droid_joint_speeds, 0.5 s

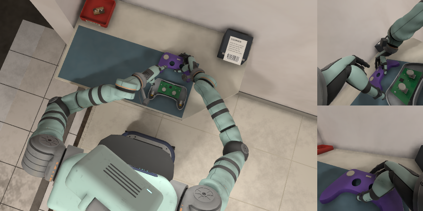R joints 39 30 -49 76 59 -31 63, 552 -38 11, -1 71 -70, 100 1 0, 40, tips 13 2 105, 13 74 105, 5 37 57. L joints 28 26 -43 118 32 -78 67, 444 17 103, 23 -27 -94, -89 33 -31, 52, tips 12 5 105, 12 -84 105, 5 -36 62. Torso joints 343. Base. Camera 149 -66 1204, 16 4 -99, 31 -95 1

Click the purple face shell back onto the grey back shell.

[-0.01, 0.03, 0.04, 0.12, -0.04, -0.10, 0.11, 0.69, 0.000, 0.000, 0.000, 0.000, 0.000, 0.000, 0.000, 0.000, -0.005, -0.07, -0.19, 0.17, -0.12, -0.01, -0.11, 0.31, 0.35, 0.000, 0.000, 0.000, 0.000, 0.000, 0.000, 0.000, 0.000, 0.000, 0.000, 0.000, 0.000, 0.000]
